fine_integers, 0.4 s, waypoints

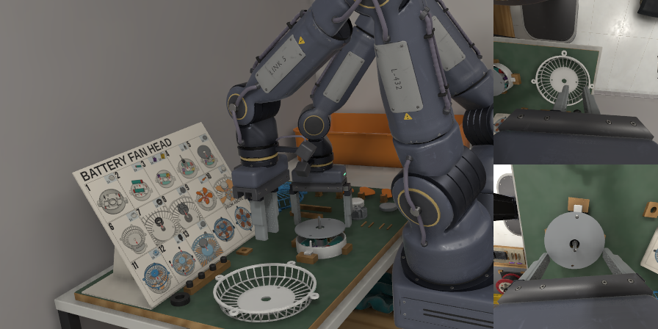R 400 -53 77, 0 0 -100, 98 20 0, 104. L 342 260 185, 0 0 -100, -1 100 0, 26. Base. Camera -223 1109 590, 55 -79 -27, -83 -54 -11
40027,-5291,7662,-19910,-24292,-34,10436,34213,25953,18489,-147,31371,-37,2621,0,0,0

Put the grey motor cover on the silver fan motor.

40021,-5309,6963,-19909,-24291,-33,9000,34205,25941,18491,-148,31378,-12,2621,2,-12,1
